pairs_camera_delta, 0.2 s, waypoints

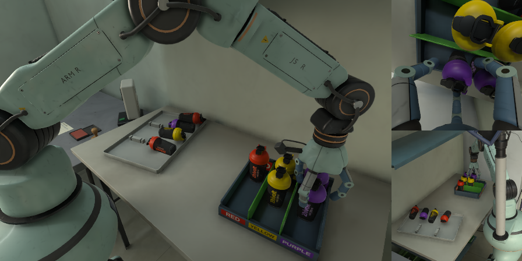R 288 150 524, 6 86 50, 75 -37 55, 76, tips 0 -46 146, 40 23 146, -40 23 146. Base. Camera 516, -5 -86 -51

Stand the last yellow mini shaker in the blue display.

position x=+0 y=-3 z=-2 grip=+1 thumb thumb_x=+0 thumb_y=+0 thumb_z=+0 index index_x=+1 index_y=+0 index_z=+0 middle middle_x=+0 middle_y=+0 middle_z=+0 | base forward=+0 left=+0 turn_left=+0.0
